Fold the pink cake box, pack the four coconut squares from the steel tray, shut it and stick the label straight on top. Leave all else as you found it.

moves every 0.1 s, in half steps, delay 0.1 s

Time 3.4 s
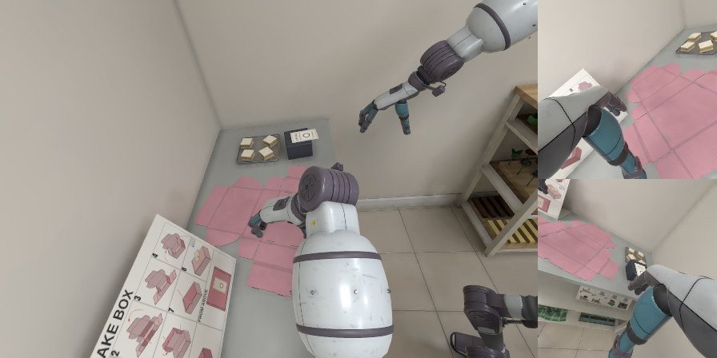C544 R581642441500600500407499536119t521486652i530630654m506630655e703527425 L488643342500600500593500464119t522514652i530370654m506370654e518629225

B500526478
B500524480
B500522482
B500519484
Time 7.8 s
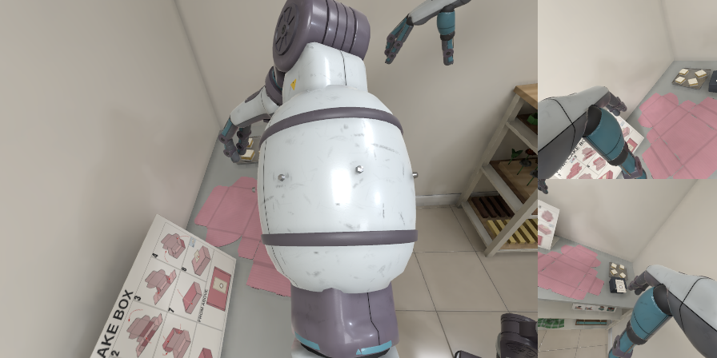C544 R592578431498600501412498547119t521486652i530630654m506630655e728497420 L488578346498600501588502453119t522514652i530370654m506370654e514584233

R500460500e502468508 L501462498e525458497
R500466500e500468507 L500468500e527462498
R500472500e497468505 L499474502e530466498
R500482500499500497500e495474504 L499486502499500497500e529476500
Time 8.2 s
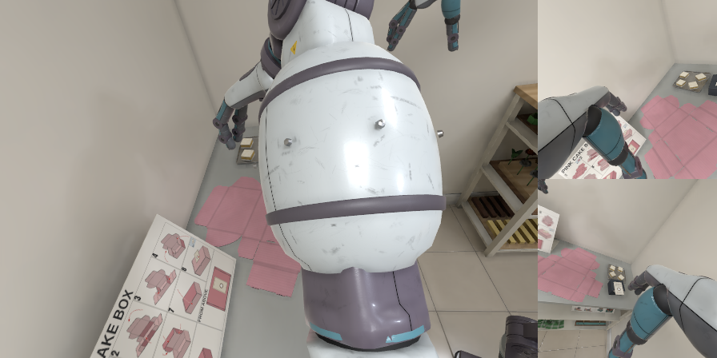C544 R592570431498600501412498547119t521486652i530630654m506630655e728490421 L488570346498600501588502453119t522514652i530370654m506370654e519575233

R499492502e494488506 L497496501e521492504
R497506501498500499500e496504507 L497510501e511512505
R496506502e498510506 L497510501500500500500e504514505
Re502506501
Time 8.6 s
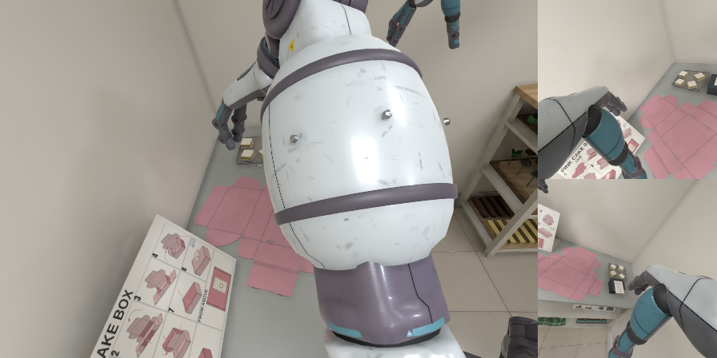C544 R591570431500600500412500547119t521486652i530630654m506630655e727487423 L487571346500600500588500453119t522514652i530370654m506370654e524573234

hold
hold
hold
Lt511494502i501495498m500498500
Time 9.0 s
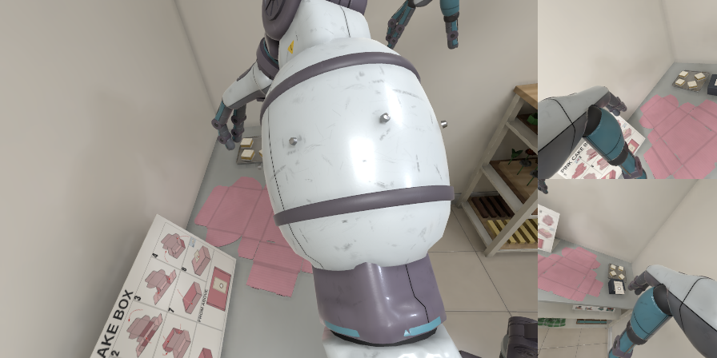C544 R591569432500600500412500547119t521486652i530630654m506630655e727487423 L487571346500600501588500453119t522514652i530370654m506370654e524574234

L499498502t549464500i502486494m500486498
Lt572427482i505467481m500467491
Lt559398457i506458470m500457482
Lt508395442i505469475m501463479
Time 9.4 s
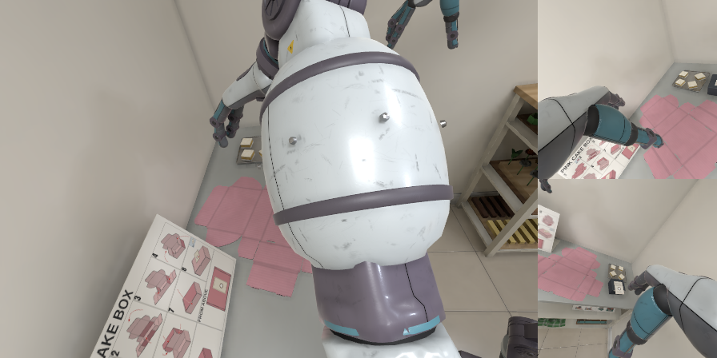C544 R591569432499600500412499547119t521486652i530630654m506630655e727487423 L487571346500600501588500453097t585464646i533348643m506345650e524574234

Lt480428457i503486486m501474481
Li501495494m500486488
Lt487489493i501499498
Lt492495498i501495495
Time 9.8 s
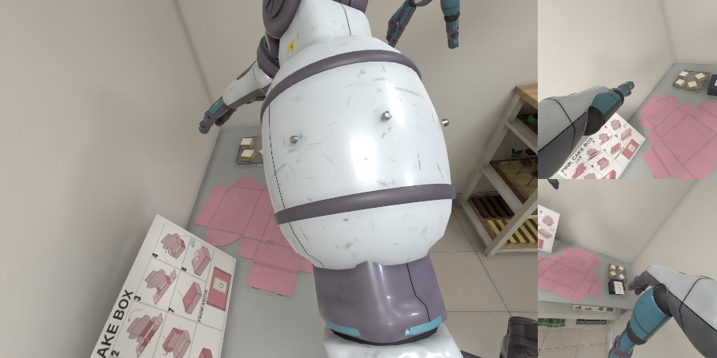C544 R591569432499600500412499547119t521486652i530630654m506630655e727487423 L487570346500600501588500453036t580377594i537329627m506312628e524574234

Rt511506502i500505498m500502500 Lt495498500i501494492m500499499
Rt549536500i502514494m500514498
Rt572573482i505532481m500533491 Lt499500500
Rt559601457i507542470m500543482
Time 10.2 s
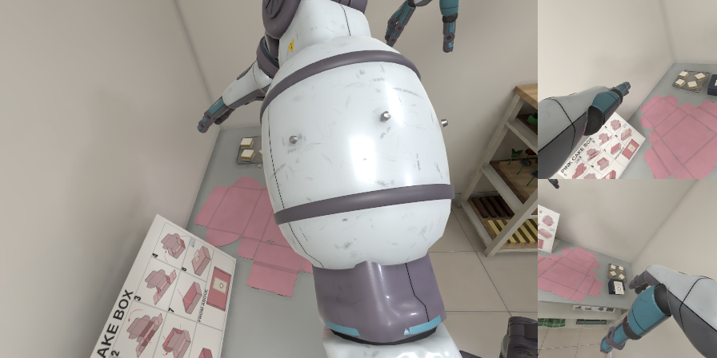C544 R591569432499600500412499547118t539495655i530634652m506635654e727487423 L487571346500600501588500453034t572372593i537326624m506310626e524574234

Rt508605442m501537479
Rt481572457i503516485m501526481
Rt476537476i501504495m500514488
Rt489511493i500502497m500506494
